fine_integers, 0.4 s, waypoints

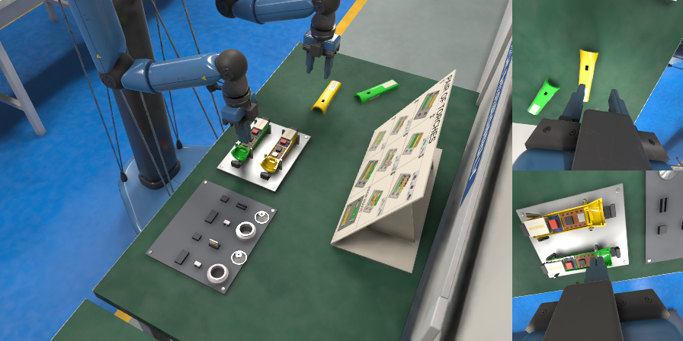R 419 -111 81, 11 1 -99, 8 -100 0, 1. L 456 224 100, 0 0 -100, -100 -9 0, 46. Base. Camera 943 -801 940, -38 54 -75, 83 56 -2
41903,-11053,8055,-31275,-1211,-1682,94,45624,22376,10014,23155,-21174,-24,4566,0,0,0

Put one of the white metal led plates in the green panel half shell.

41101,-11162,6684,-30976,-1293,-4052,8,45539,22340,10086,23147,-21185,-13,4566,11,-7,0
